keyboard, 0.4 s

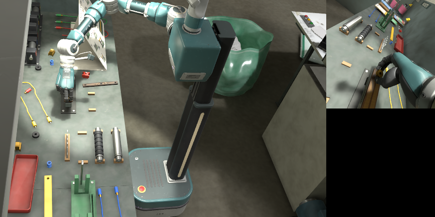R -196 1295 1249, 0 100 1, 7 1 -100, 22, tips 15 27 125, 24 63 125, 7 66 125, -10 43 56, -22 42 51. Base. Camera 1389, 13 72 69, 98 -18 0

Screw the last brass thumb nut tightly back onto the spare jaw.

> a2 r1 q43 z12 thumb 0 -4 0 index 0 8 0 middle 0 5 0 ring 0 -1 5 little 0 -2 5
